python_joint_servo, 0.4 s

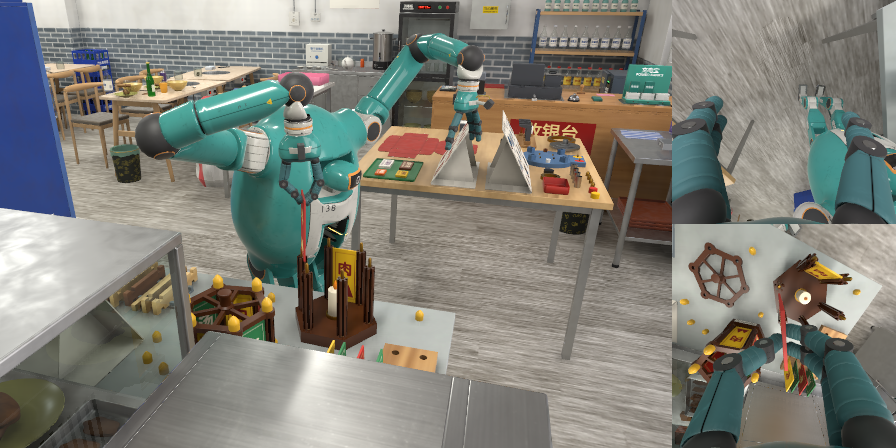R joints 100 97 -56 121 121 -102 1, 327 -303 350, 1 4 -100, 61 79 4, 0, tips 0 -7 144, 12 7 146, -12 7 146. L joints 5 136 21 109 -43 86 -60, 340 328 368, -1 0 -100, 0 -100 0, 126, tips 0 75 145, 12 -74 147, -12 -74 147. Torso joints 474. Base. Camera 1148 -1044 756, -64 66 -39, 72 70 0
right.servo_j([1.741, 1.694, -0.983, 2.115, 2.116, -1.789, 0.015])
right.gripper.move(0.000)
right.move_thumb(0.000, -0.007, 0.144)
right.move_index(0.012, 0.007, 0.146)
right.move_middle(-0.012, 0.007, 0.146)
left.servo_j([0.090, 2.381, 0.367, 1.898, -0.747, 1.494, -1.055])
left.gripper.move(0.126)
left.move_thumb(0.000, 0.075, 0.145)
left.move_index(0.012, -0.074, 0.147)
left.move_middle(-0.012, -0.074, 0.147)
torso.move(0.474)
base.move(0.000, 0.000, 0.000)

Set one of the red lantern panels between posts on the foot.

right.servo_j([1.698, 1.712, -0.979, 2.161, 2.109, -1.741, -0.013])
right.move_thumb(0.000, 0.022, 0.125)
right.move_index(0.012, -0.017, 0.132)
right.move_middle(-0.012, -0.017, 0.131)
left.servo_j([0.095, 2.380, 0.367, 1.898, -0.748, 1.495, -1.054])
